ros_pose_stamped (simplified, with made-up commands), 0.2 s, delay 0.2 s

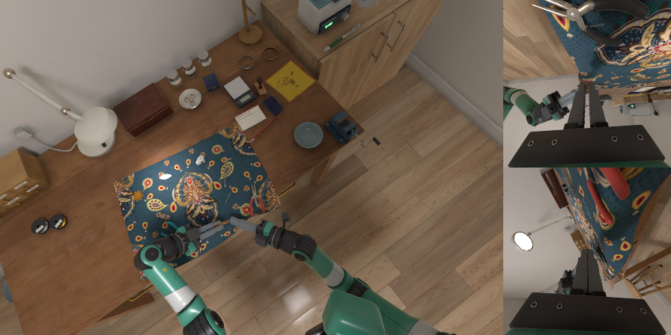R 524 82 800, 75 63 -21, -46 27 -85, 0. L 533 135 807, 6 -74 -67, 100 8 0, 6. Base. Camera 359 4 1697, 32 -7 -95, -47 -88 -10
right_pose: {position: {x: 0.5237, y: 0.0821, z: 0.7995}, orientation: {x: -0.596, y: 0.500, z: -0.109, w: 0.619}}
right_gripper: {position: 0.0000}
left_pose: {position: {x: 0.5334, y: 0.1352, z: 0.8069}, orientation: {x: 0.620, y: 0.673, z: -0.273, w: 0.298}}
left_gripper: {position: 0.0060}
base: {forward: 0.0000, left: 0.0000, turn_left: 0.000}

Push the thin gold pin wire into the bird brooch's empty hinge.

right_pose: {position: {x: 0.5239, y: 0.0842, z: 0.7995}, orientation: {x: -0.596, y: 0.500, z: -0.109, w: 0.618}}
left_pose: {position: {x: 0.5333, y: 0.1351, z: 0.8071}, orientation: {x: 0.620, y: 0.673, z: -0.274, w: 0.298}}
left_gripper: {position: 0.0033}
base: {forward: 0.0000, left: -0.0001, turn_left: 0.000}
